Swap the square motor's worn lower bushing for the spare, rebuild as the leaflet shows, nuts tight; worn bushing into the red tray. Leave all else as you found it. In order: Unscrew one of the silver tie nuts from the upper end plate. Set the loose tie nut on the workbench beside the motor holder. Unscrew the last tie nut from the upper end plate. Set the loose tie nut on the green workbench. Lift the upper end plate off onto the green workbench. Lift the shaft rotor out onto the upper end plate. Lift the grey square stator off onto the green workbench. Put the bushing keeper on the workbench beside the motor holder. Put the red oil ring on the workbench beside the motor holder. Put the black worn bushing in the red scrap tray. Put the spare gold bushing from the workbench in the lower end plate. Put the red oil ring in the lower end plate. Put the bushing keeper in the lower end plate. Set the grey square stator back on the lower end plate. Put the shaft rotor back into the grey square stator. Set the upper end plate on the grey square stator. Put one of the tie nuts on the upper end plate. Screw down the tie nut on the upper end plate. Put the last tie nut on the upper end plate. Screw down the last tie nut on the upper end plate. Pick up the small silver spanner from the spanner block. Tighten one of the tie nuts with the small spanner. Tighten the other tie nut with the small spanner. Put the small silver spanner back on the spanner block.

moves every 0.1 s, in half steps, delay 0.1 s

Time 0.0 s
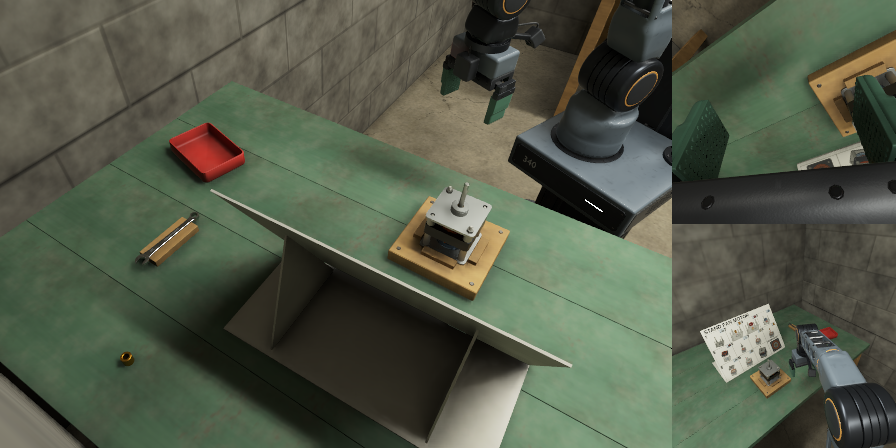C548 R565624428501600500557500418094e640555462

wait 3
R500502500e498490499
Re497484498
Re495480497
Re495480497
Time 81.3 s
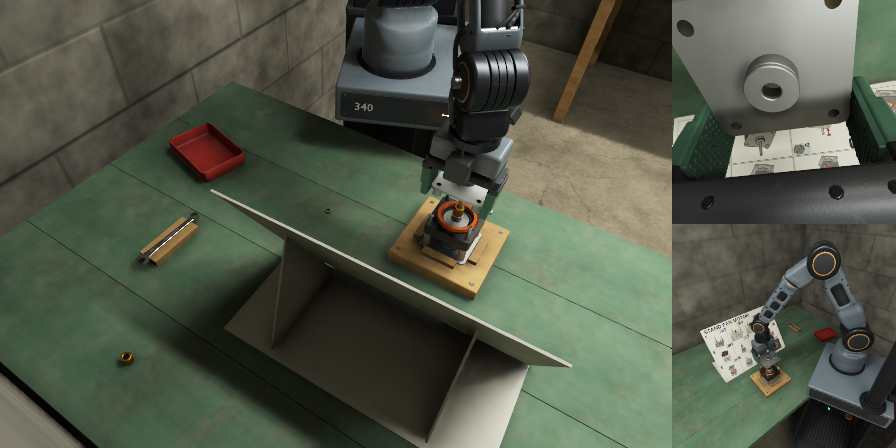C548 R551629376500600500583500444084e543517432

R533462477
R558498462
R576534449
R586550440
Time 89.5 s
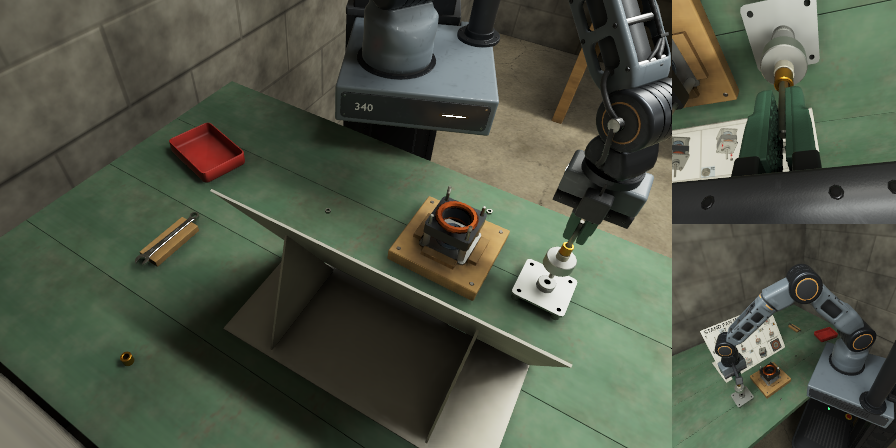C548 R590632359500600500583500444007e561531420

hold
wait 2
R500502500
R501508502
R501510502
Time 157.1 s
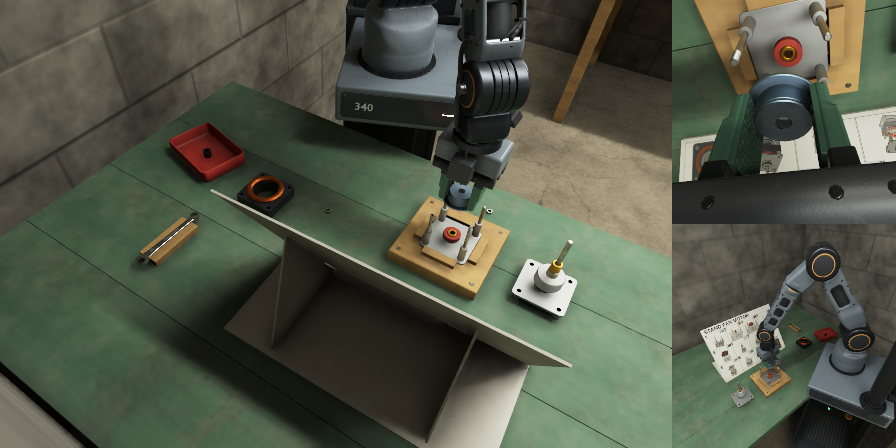C548 R555639383500600500583500444037e545518431

R502562499
R500558500
R500544500
R500530500
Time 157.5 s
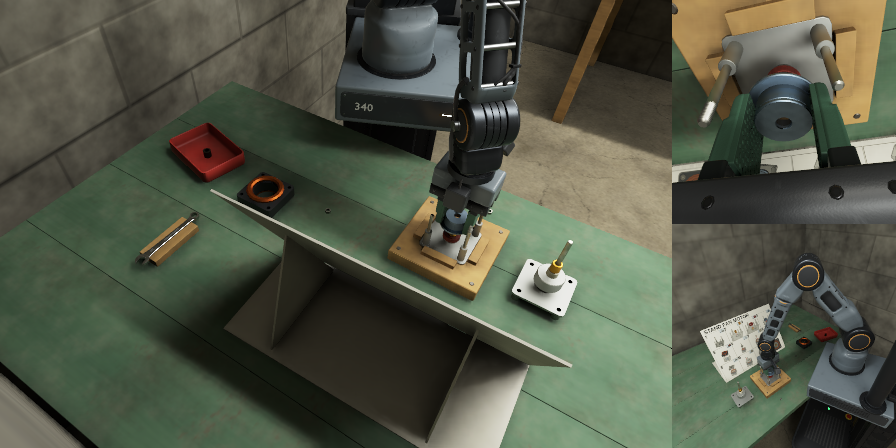C548 R556652383500600500583500444037e548525421

R498516501
hold
hold
hold
hold
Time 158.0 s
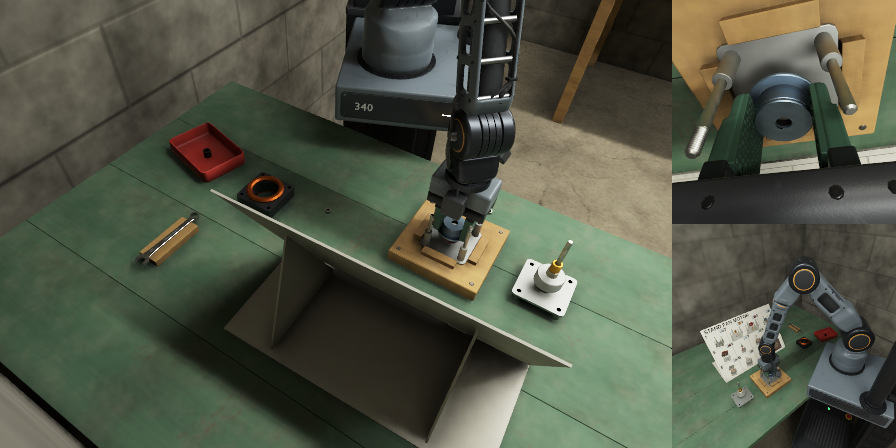C548 R555655383500600500583500444037e548528418

R502504499
R502508499
R500510500
R500510500
R500510500
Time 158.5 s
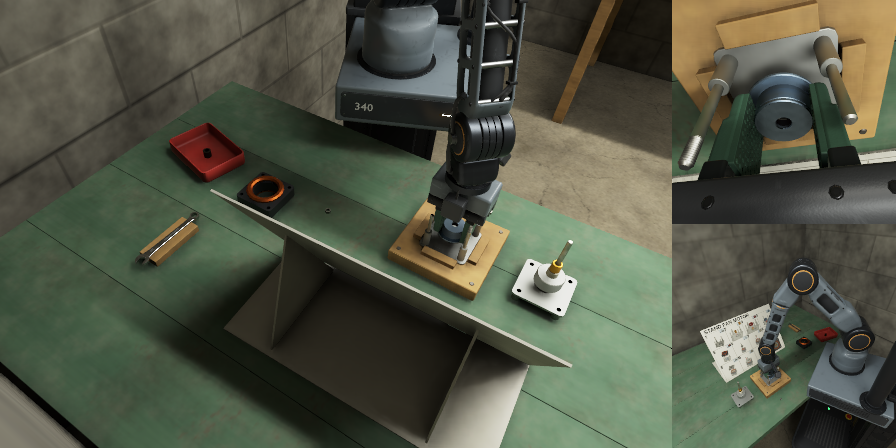C548 R556656383500600500583500444037e549529417

R500510500
R500510500
R500508500
R500508500
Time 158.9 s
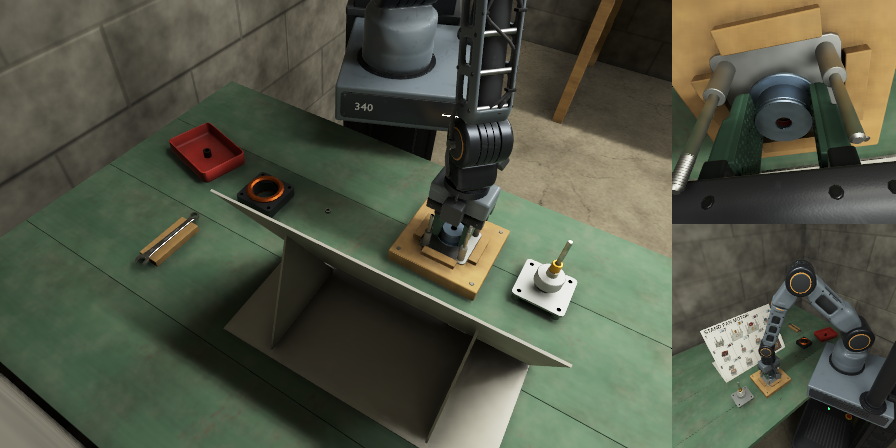C548 R556658383500600500583500444037e549531416

R498510501
hold
R500500500
hold
hold
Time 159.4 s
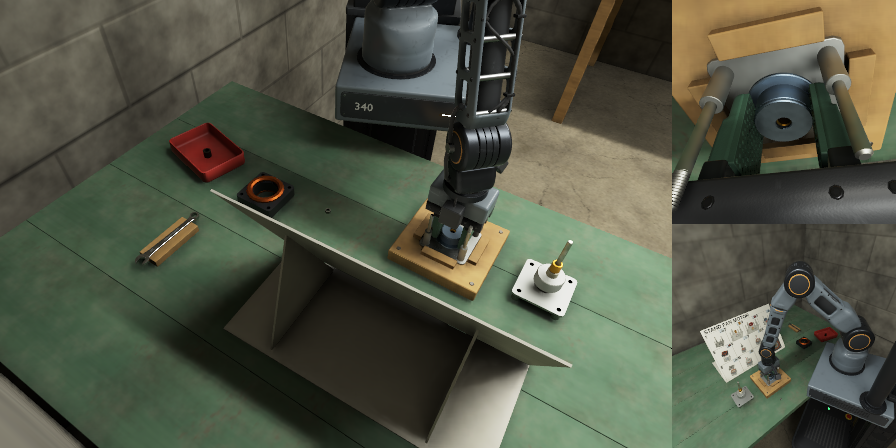C548 R556660383500600500583500444037e549532415

hold
hold
hold
R500500500500500500515
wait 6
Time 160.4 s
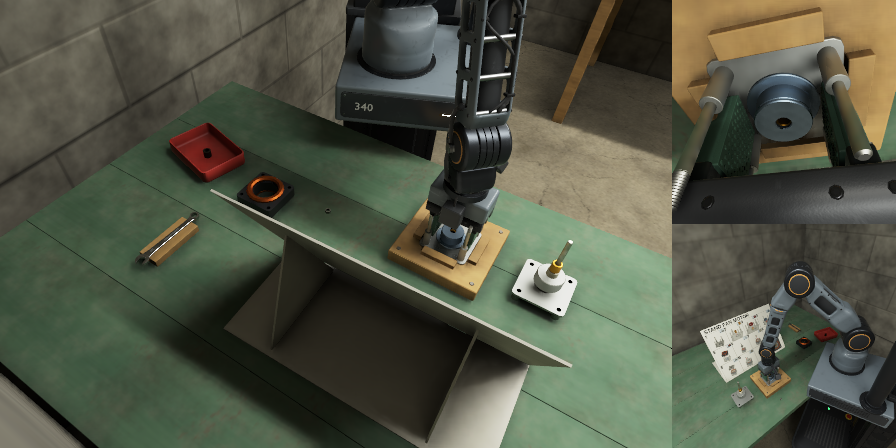C548 R556660383500600500583500444052e549532415

R500484500
R500462500
R498448501
R498446501
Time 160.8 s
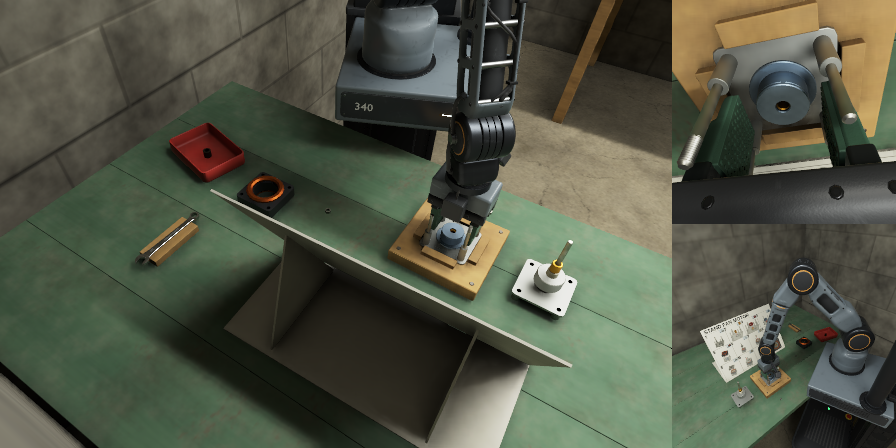C548 R556654383500600500583500444052e549529417

R500444500
R501444502500500500518
R506450509
R513458519
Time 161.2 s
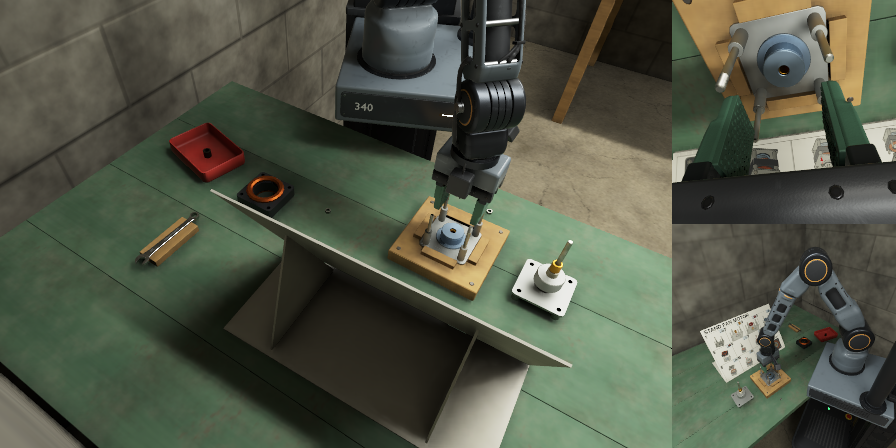C548 R556642383500600499583500444052e547521426

R517474526
R520488528
R513498519
hold
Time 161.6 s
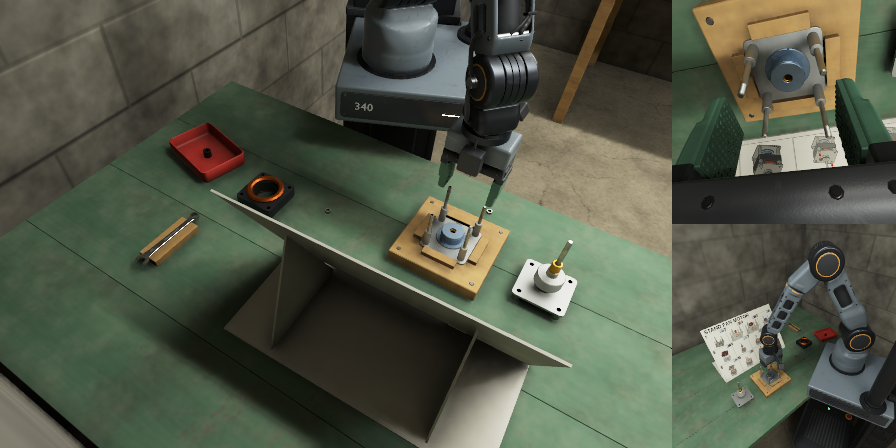C548 R559637388500600500583500444070e547517433

hold
R474500496502500499524
R445500494
R416502495500500500500
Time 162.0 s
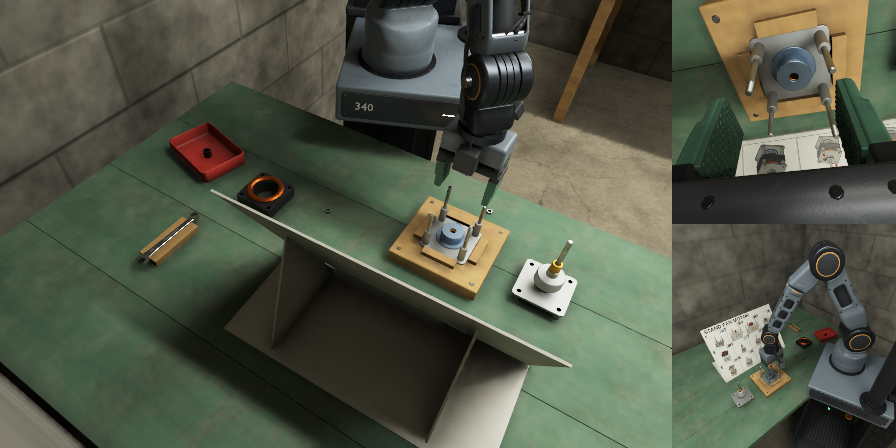C548 R556637388500600500583500444070e546517434

R396504496
R383504504
R377502512
R378502524
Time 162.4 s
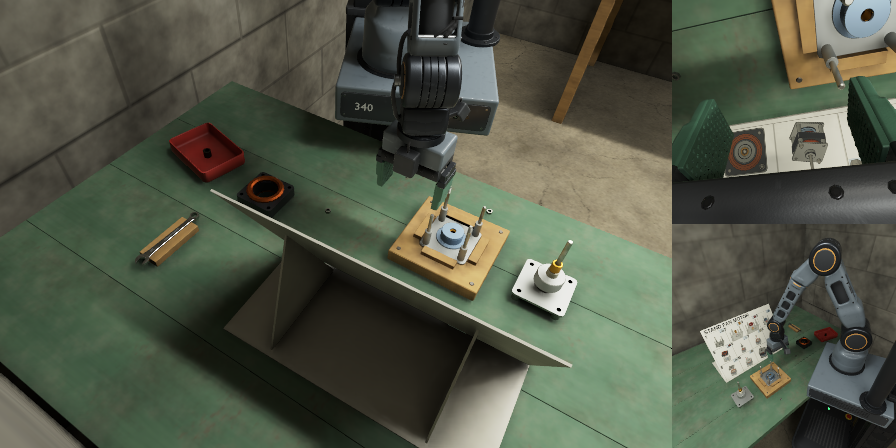C548 R533638388501600500583499444091e537516433

R381504534
R383504543501498502500
R386502553
R393502563
